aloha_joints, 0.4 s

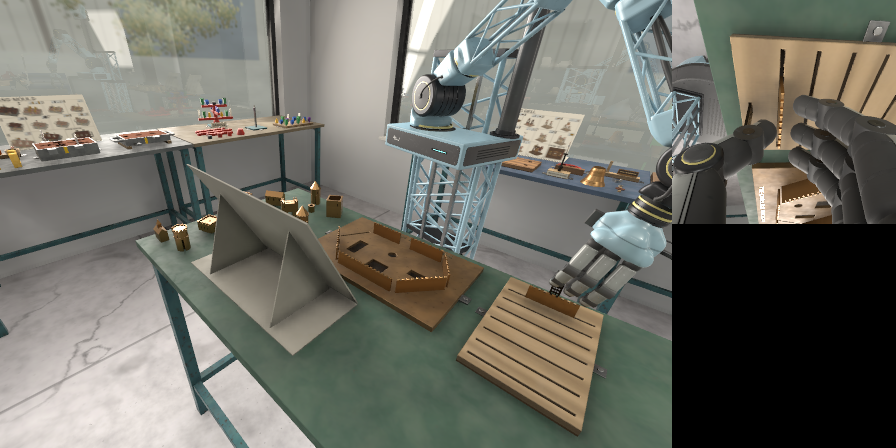R joints -80 48 -4 96 -10 49 69, 251 626 91, 14 -23 -96, 95 29 7, 14, tips 0 -20 176, 30 17 178, 0 17 178, -30 17 178. Torso joints 608. Base. Camera 948 793 483, -46 -75 -47, -86 51 3
[-1.403, 0.830, -0.070, 1.673, -0.183, 0.849, 1.198, 0.09, 0.000, -0.020, 0.176, 0.030, 0.017, 0.178, 0.000, 0.017, 0.178, -0.030, 0.017, 0.178, 0.608, 0.000, 0.000, 0.000]

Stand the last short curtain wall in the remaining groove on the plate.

[-1.401, 0.879, -0.068, 1.664, -0.185, 0.818, 1.196, 0.09, 0.000, -0.020, 0.176, 0.030, 0.018, 0.178, 0.000, 0.018, 0.178, -0.030, 0.017, 0.178, 0.608, 0.000, 0.000, 0.000]
